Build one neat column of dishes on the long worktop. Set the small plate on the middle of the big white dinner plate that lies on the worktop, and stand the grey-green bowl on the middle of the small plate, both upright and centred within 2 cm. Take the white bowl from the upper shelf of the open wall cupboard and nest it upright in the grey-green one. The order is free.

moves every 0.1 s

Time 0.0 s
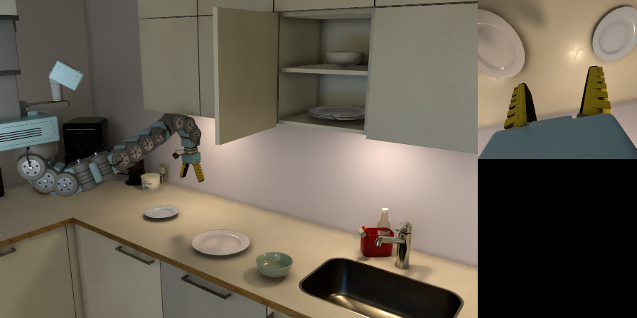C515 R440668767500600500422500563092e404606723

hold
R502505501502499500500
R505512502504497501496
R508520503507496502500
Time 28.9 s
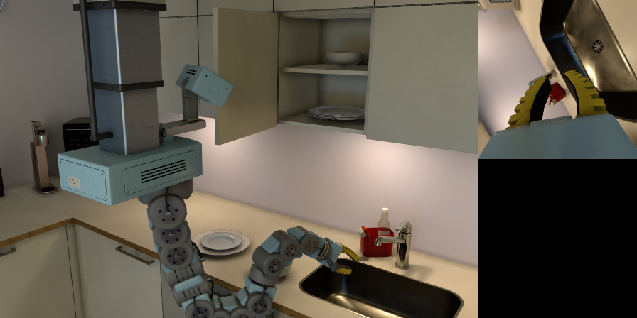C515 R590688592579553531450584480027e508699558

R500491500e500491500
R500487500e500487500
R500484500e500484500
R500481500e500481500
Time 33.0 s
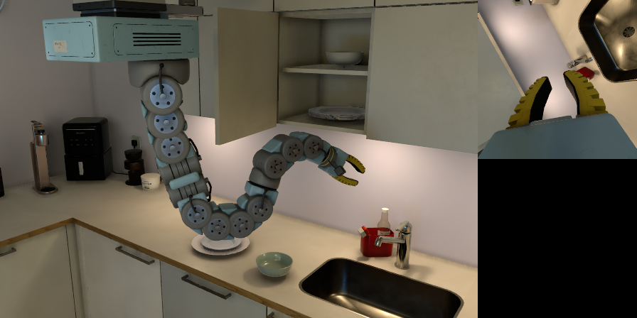C515 R590611592579553531450585480027e508622558

R501486515498495497503
R502478524497492495500
R502472531497490494500
R501467537496489493500
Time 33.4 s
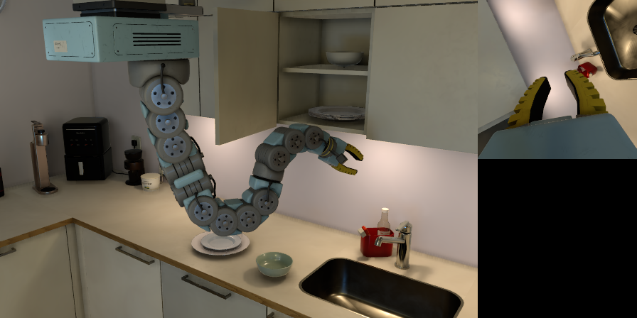C515 R590602602578550537459587471031e513617561

R500466538496489493500
R499464539496489493500
R498463539497489493503
R497463538498490494500
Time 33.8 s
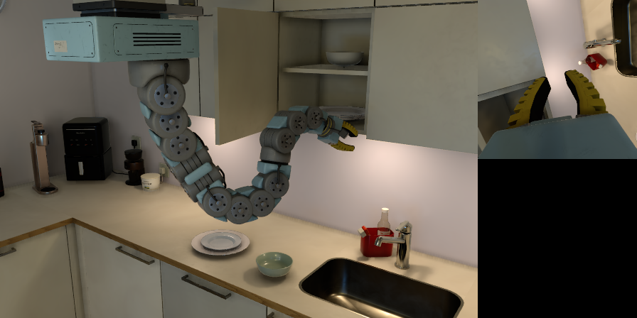C515 R590586620576544547474588460032e521607569

R497461537498491494504
R496461536499492494500e511474525
R495460535500493495500e509473527
R494461534500494496500
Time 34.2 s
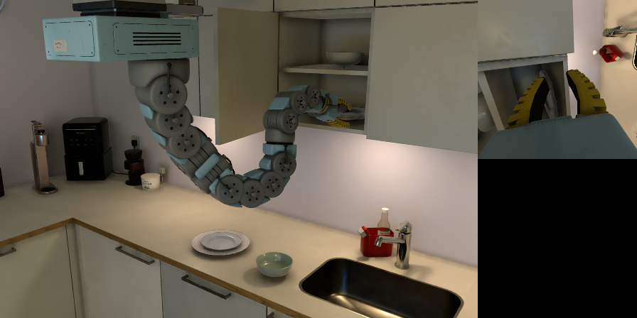C515 R589569636573539556487589456037e526595580

R493459533501495496500
R492459532503497498500
R492457531504498499504
R492457530505498500500
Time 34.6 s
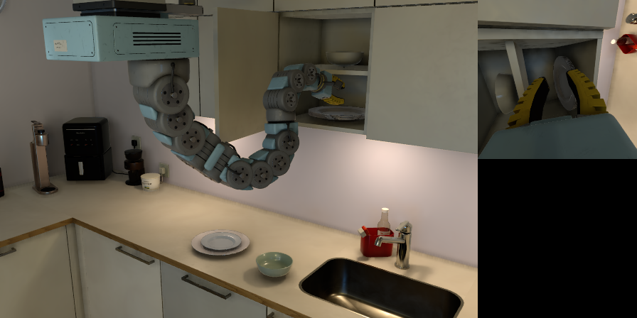C515 R585550651571535561492590458039e529581592

R492457529506499501500
R490457529507501503500
R489456527509502505500
R489461525509502506500
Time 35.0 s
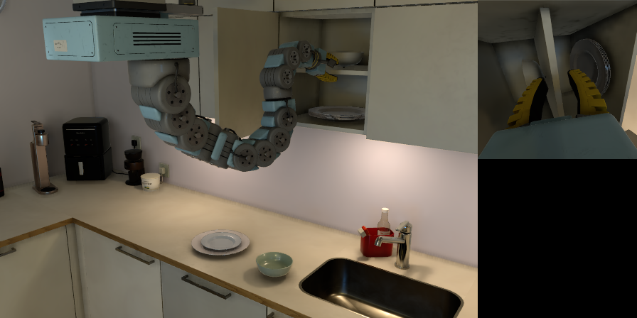C515 R582533662570532564489593466042e528565606

R490464521509503506500
R492474515507503505500
R494483510505502504500
R497493505
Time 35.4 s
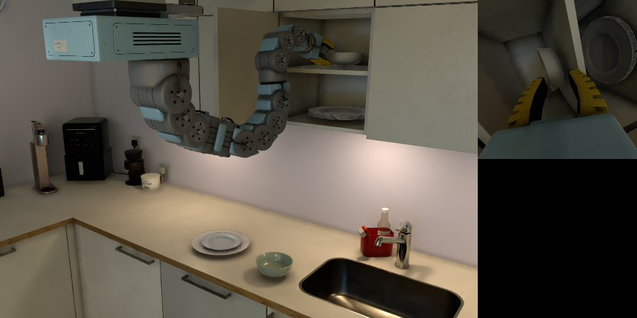C515 R578519671570530565478595479042e525554615

hold
hold
R500500500
hold
R502500502499498501500
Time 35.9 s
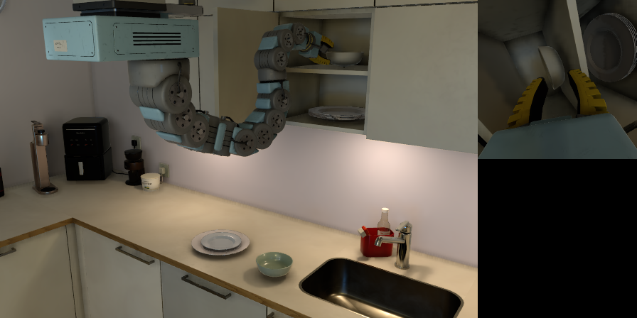C515 R578519671570530565478595479042e524553615

R505500504497496503500
R508500506495494505500
R510500508494493505500
R515502513493492506500
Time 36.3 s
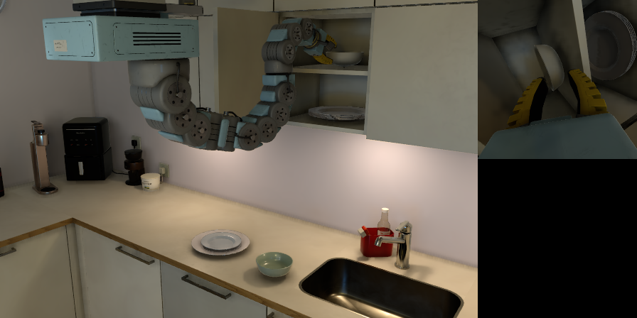C515 R580519673564537568475593472042e529547614

R516502517493493506500
R515501517495495504500
R512503515498497502486
R507504508
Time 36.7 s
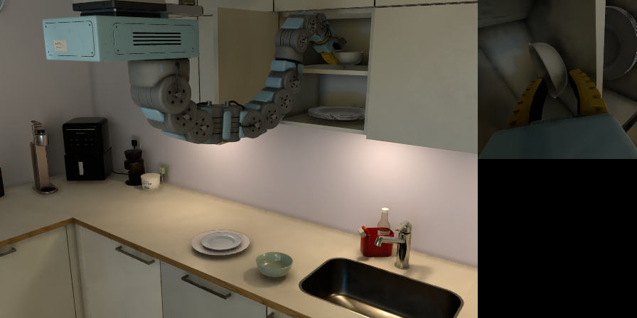C515 R587520681554548569471588462042e533538616

R503509503
R501506500500501500500
R500501500
R500500500500500500500
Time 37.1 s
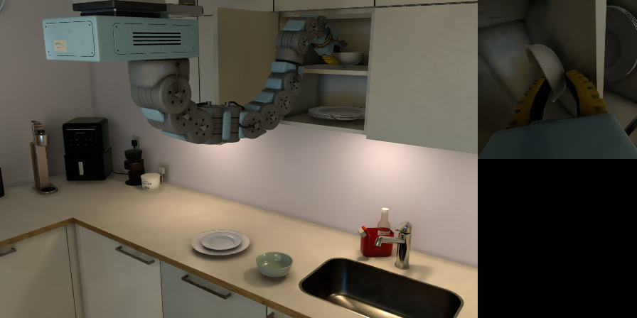C515 R588522682554548569471588462029e533540617

R500501500500500500471
R500500500
hold
hold
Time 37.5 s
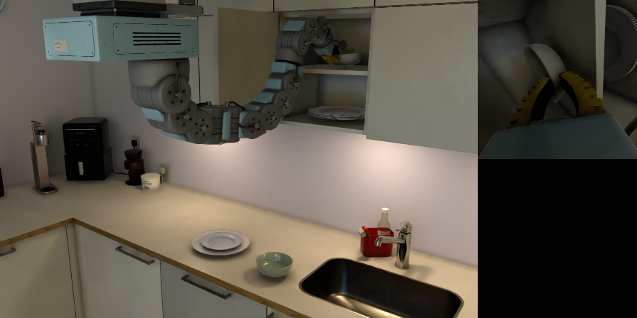C515 R588522682554548569470588462010e533540617

R501499499500500500500
R500498500
hold
hold
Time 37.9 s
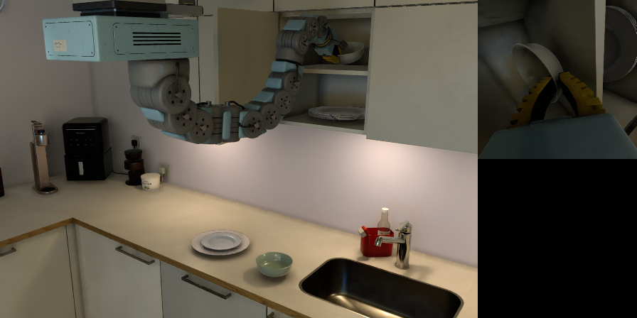C515 R589522682554549569470587461004e533539617

hold
R499496499
R499492498
R499490498
R499490498
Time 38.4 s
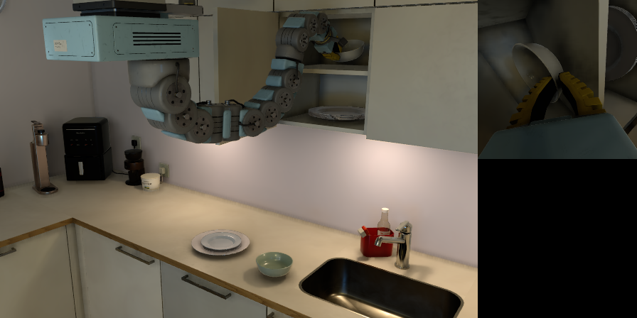C515 R588519681554549569470587461004e533537617

R499494499
hold
R500499500501500499500
hold
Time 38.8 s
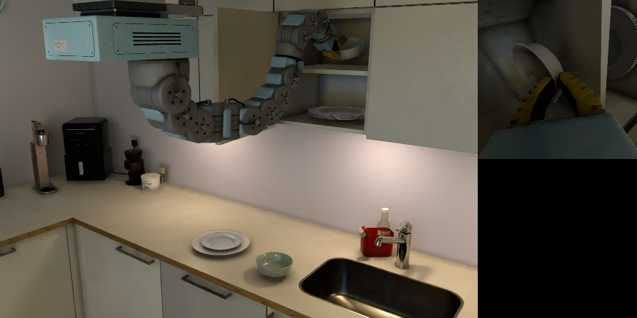C515 R588518681554548569470587462004e533536616

hold
hold
R500499493503499499500
R498498484506497497500
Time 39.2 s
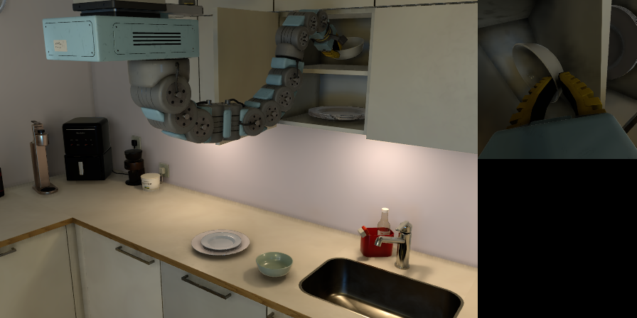C515 R588518680554547570471588463004e534537615

R493501474509495495500
R486504466511493494500
R477508462510491494500
R471510462509491493500
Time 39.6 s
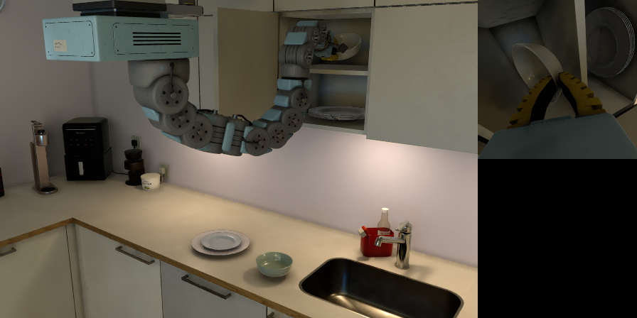C515 R581519666550532580482595474004e539552598

R471516463507492494500
R473523465505493495500
R477531470502493496500
R482540475498493498500
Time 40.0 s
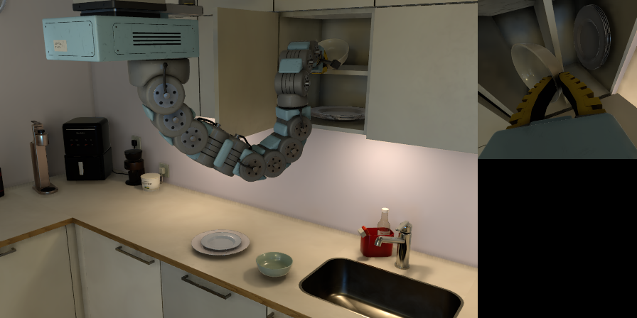C515 R569530650544522587493598479004e537571583

R486546481496494499500e505529446
R487548484495494499500e509522430
R495558490494492502500
R493563489494491503500
